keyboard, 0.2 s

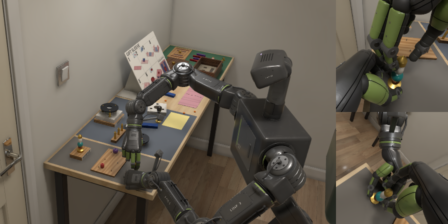R -49 1009 1356, 1 100 0, -2 0 -100, 24, tips 15 27 124, 24 67 126, 6 67 125, -10 40 66, -22 39 60. L -47 1081 1348, 5 70 71, 99 3 -10, 13, tips 17 -28 124, 15 -67 125, 6 -45 63, -10 -42 56, -22 -42 51. Base. Camera 1094, 4 49 87, 100 -8 0

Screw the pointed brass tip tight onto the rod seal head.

R> a1 f1 w1 q22 L> x13 ring 0 -1 -1
